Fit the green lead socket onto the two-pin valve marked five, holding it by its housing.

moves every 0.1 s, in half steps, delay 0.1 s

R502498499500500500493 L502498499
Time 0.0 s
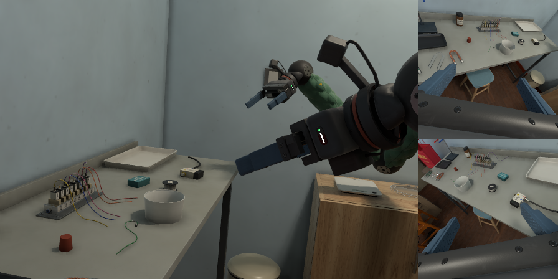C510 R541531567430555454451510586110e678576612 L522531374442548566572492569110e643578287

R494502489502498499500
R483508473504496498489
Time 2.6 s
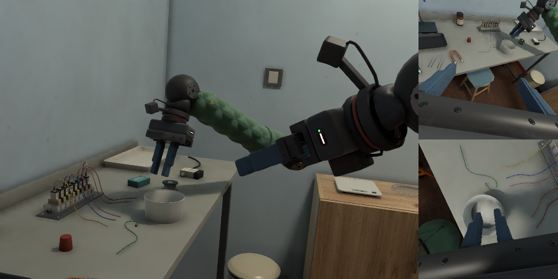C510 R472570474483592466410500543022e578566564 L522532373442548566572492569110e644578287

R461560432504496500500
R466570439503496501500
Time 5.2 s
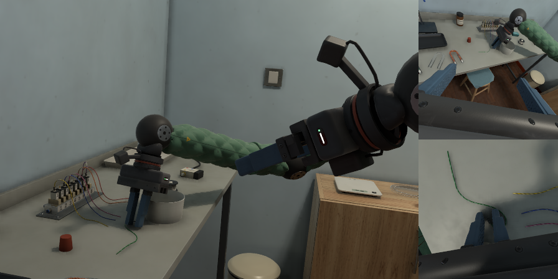C510 R462595456487594469408500539016e571569545 L522531373442548566572492569110e644578287

hold
R503500501500500500484
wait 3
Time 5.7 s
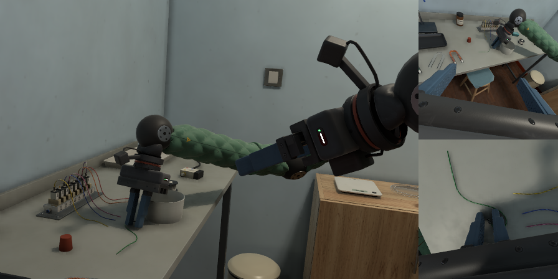C510 R462595456487594469408500539016e571569545 L522531373442548566572492569110e644578287

hold
hold
hold
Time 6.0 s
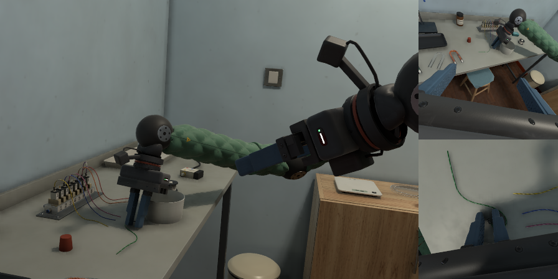C510 R462595456487594469408500539011e571569545 L522531373442548566572492569110e644578287

hold
hold
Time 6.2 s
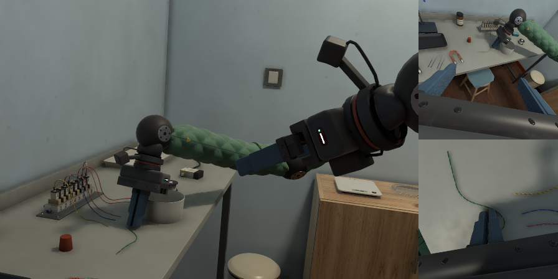C510 R462595456486594469408500539005e571569545 L522531373442548566572492569110e644578287

hold
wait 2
R509488495498502501509
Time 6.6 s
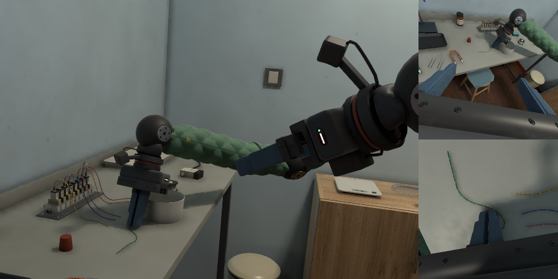C510 R462595456487594469408500539005e571569545 L522531373442548566572492569110e644578287

R516476487496504502500
R519474481491512505500
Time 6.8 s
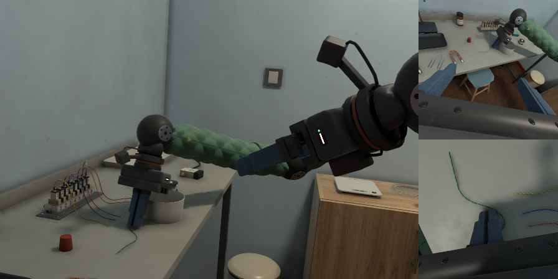C510 R463594455486594468408500540005e571569545 L522532373442548566572492569110e644578287

R521480480488518507500
R521488480483524511500
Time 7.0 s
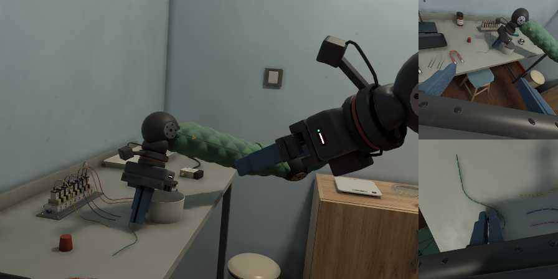C510 R465592453483592466410500545005e572570545 L522531373442548566572492569110e644578287

R521490480482526512500
R523494479480528513500
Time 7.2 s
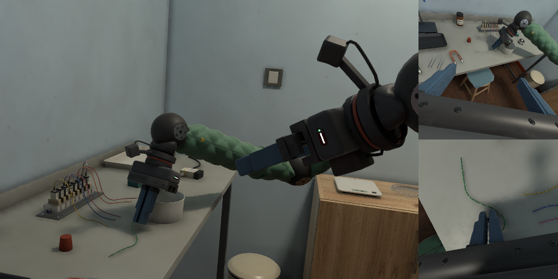C510 R467591451476589463415499552005e575574546 L522531373442548566572492569110e644578287

R523496476480528513500e544552485
R525498475481526515500e545554482
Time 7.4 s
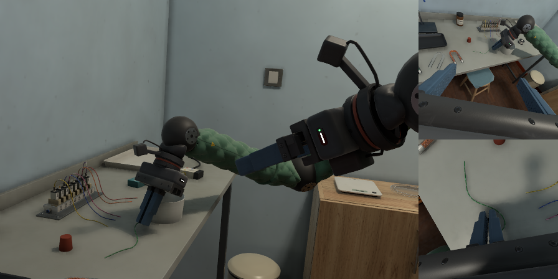C510 R469590448468585459421499561005e580579546 L522531373442548566572492569110e644578287

R524496473482526517500e547552481
R525496475484524520500e549548480
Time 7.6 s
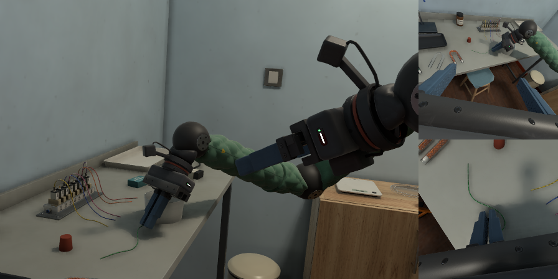C510 R471590445460581457426499568005e585585545 L522531373442548566572492569110e643578287

R525494475484524520500
R523496479482526521500
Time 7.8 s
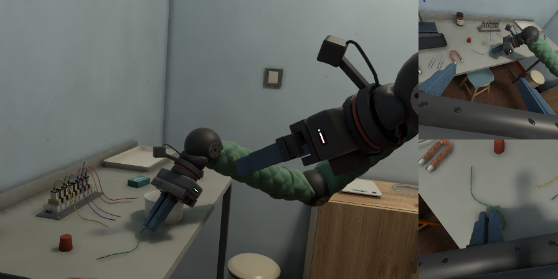C510 R474590443450575456433498574005e590590544 L522531373442548566572492569110e643578287

R520496482482526521500
R520498482484524520500
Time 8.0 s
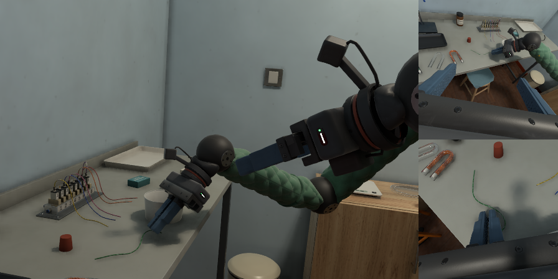C510 R476590440441568457440499580005e596595542 L522531373442548566572492569110e643578287

R518500483487520518500
R516506487492514514500
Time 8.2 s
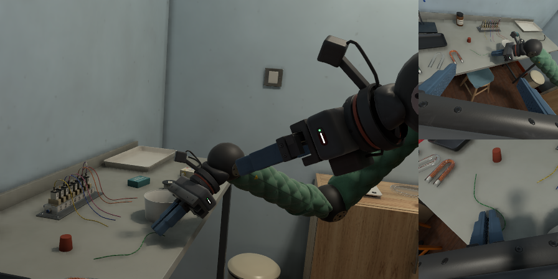C510 R478590438433562458447500585005e602600539 L522531373442548566572492569110e643578287

R511506487494506510500e509506500
R508506486497504506500e456454570
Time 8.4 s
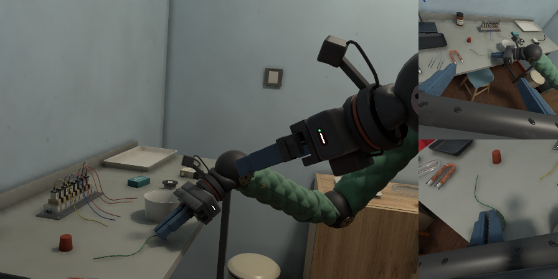C510 R479591437429558460450500587005e607604536 L522531373442548566572492569110e643578287

R507512496e424414612
R504514507e434422593
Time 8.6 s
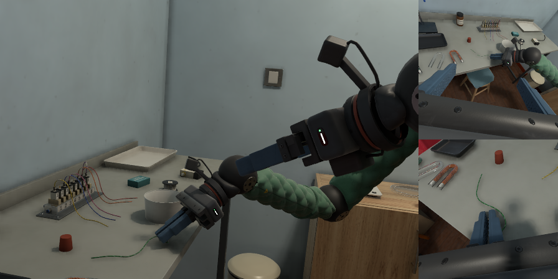C510 R480591435427556461452499588005e605601541 L522531373442548566572492569110e643578287

R504512507499498498512e462454548
Re481480515
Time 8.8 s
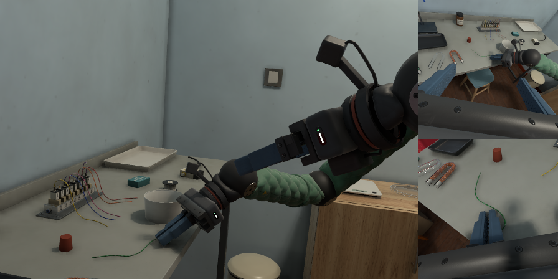C510 R480594436427556460452499588005e598592552 L522531374442548566572492569110e643578287

hold
hold
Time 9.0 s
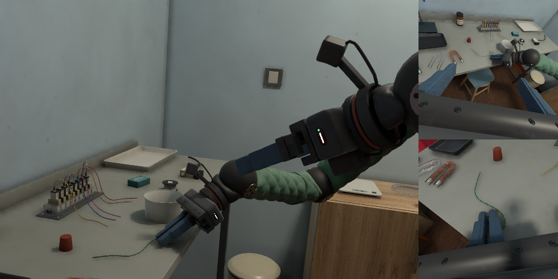C510 R480594436427556460452500587015e596590555 L522531373442548566572492569110e643578287

hold
R503500501
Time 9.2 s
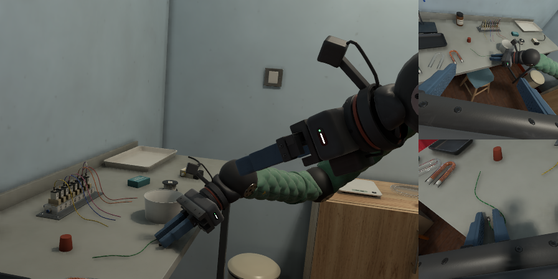C510 R480594436427556460451500587017e596590555 L522531373442548566572492569110e643578287

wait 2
R503498501500500500497
R501498502500500500483
hold
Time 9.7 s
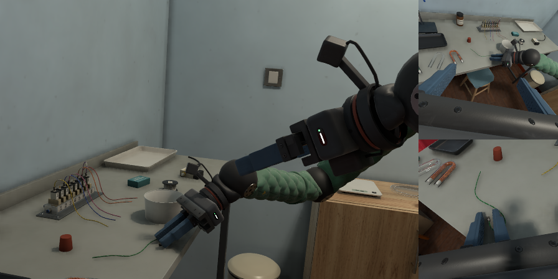C510 R480594436427556460452500587017e596590555 L522531373442548566572492569110e643578287

R501500502
hold
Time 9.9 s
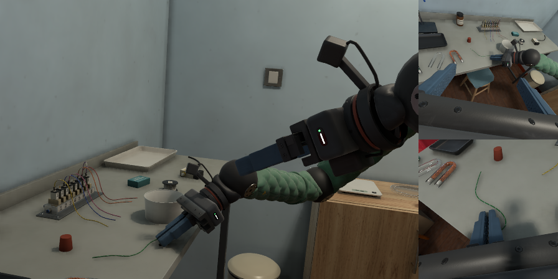C510 R480594436427556460451500587005e596590555 L522531373442548566572492569110e643578287

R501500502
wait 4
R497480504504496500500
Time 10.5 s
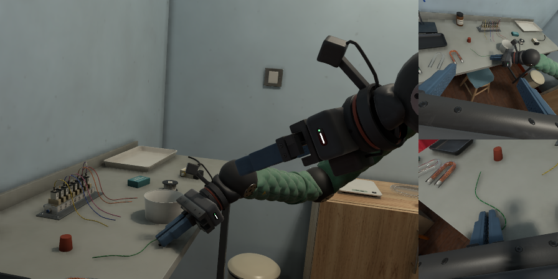C510 R480594436427555460451500587005e596590555 L522531373442548566572492569110e643578287

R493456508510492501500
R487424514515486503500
